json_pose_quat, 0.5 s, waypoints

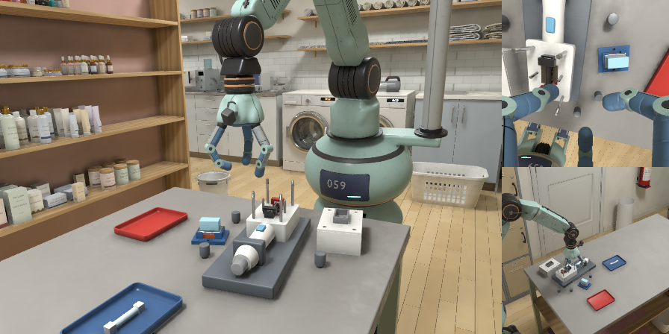R 474 -94 945, 1 0 -100, -24 -97 0, 53, tips 0 -43 145, 26 15 134, -27 15 134. Base. Camera 1120 284 1145, -84 -47 -26, -48 88 -3
{"arm": {"position": [0.474, -0.094, 0.945], "rotation": [0.001, -0.993, 0.119, -0.003], "gripper": 0.053, "thumb": [0.000, -0.043, 0.145], "index": [0.026, 0.015, 0.134], "middle": [-0.027, 0.015, 0.134]}, "base": [0.000, 0.000, 0.000]}

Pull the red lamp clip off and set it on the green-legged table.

{"arm": {"position": [0.461, -0.074, 0.938], "rotation": [0.000, -0.990, 0.143, -0.003], "gripper": 0.037, "thumb": [0.000, -0.032, 0.137], "index": [0.020, 0.012, 0.131], "middle": [-0.020, 0.012, 0.131]}}
